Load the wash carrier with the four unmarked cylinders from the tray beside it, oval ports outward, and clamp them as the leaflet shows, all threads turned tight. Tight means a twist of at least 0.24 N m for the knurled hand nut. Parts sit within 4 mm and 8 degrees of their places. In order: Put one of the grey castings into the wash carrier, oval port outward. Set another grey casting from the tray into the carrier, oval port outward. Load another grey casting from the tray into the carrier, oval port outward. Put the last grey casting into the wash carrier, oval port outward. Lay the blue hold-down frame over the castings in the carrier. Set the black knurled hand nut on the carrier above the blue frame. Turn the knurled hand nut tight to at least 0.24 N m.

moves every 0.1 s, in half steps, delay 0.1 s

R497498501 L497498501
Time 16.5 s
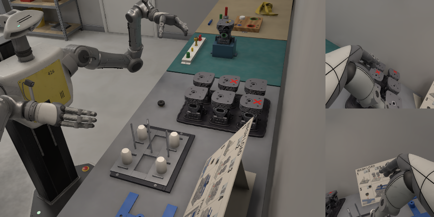C537 R430645440577549541560467427104t509490633i525612635m507613635r489613631e341688385 L507639584519544412402503480103t509510633i525388635m506387635r489387631e444701639

B497496499
B489485497
B480474495
L484488492 B475467494
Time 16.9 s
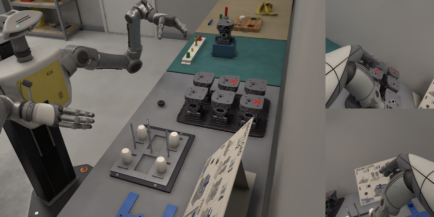C537 R426645439576550541560467427104t509490633i525612635m507613635r489613631e338688384 L504640582518544412402502481103t509510633i525388635m506387635r489387631e442701638

B476469494
R500500500 B483478495
hold
hold
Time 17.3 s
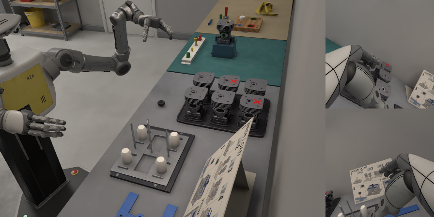C537 R408644431578549540559467426104t509490633i525612635m507613635r489613631e320688378 L488637573517544412402504482103t509510633i525388635m506387635r489387631e429701631

hold
hold
hold
hold
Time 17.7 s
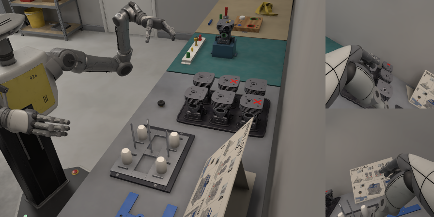C537 R411645432577550540559467426104t509490633i525612635m507613635r489613631e320688378 L491639574517544412402503483103t509510633i525388635m506387635r489387631e429701630

hold
hold
hold
hold
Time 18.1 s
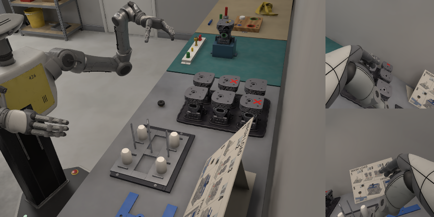C537 R410645432577550540559467426104t509490633i525612635m507613635r489613631e320688378 L490639574517544412402503483103t509510633i525388635m506387635r489387631e429701630

L515508495508504498500
L534518490517510499500
L544524489521512501500
L547526488522512499500
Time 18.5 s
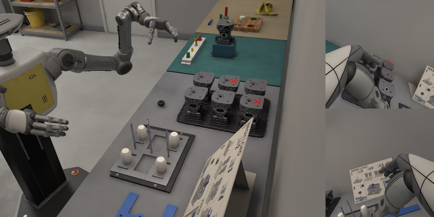C537 R410645432577549540559467426104t509490633i525612635m507613635r489613631e320688378 L494641573514549414401504487103t509510633i525388635m506387635r489387631e430699631

L552530487525512497500
L558532486528514496500
L561534483530516497500
L562536482530516497500
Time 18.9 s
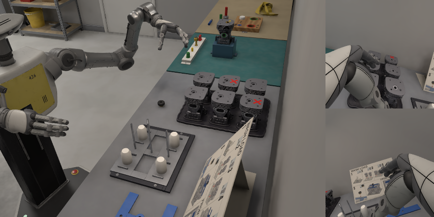C537 R410645432577550539559467426104t509490633i525612635m507613635r489613631e320688378 L507649570505566425400507500103t509510633i525388635m506387635r489387631e433693632

L561536483530516497500
L561536483530514497500
L560536482530514497500
L560538482530514497500
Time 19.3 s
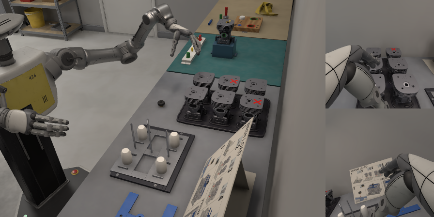C537 R410645432577550539559467426104t509490633i525612635m507613635r489613631e320688378 L521659567497581442401506514103t509510633i525388635m506387635r489387631e439683630

L559540484530516497500
L559540484531516495500
L555542482529514494500
L551542481528514496500
